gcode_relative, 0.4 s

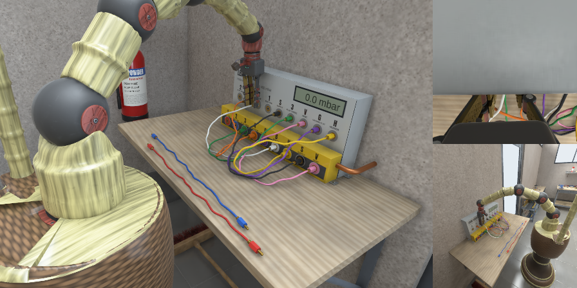R 821 137 157, 13 -3 -99, -22 -98 0, 27. Base. Camera -174 -527 527, 68 59 -43, 66 -75 4

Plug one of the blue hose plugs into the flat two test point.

G91 G1 X-35.1 Y18.7 Z42.8 A-0.1 B-0.1 C10.4 S30.1
